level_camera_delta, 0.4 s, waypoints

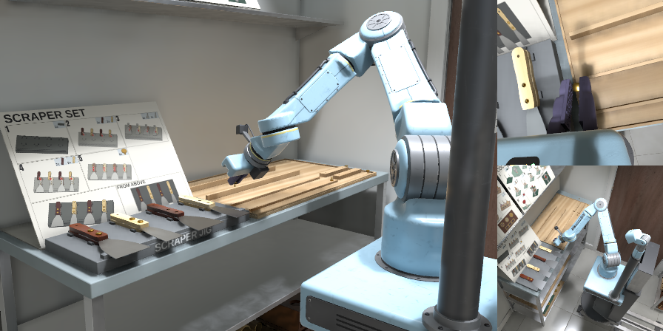R -29 280 1198, -50 71 50, 71 1 71, 10. Base. Camera 363, 0 20 98, 100 0 0

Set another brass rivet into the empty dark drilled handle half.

R424501395499493500490 B500500500
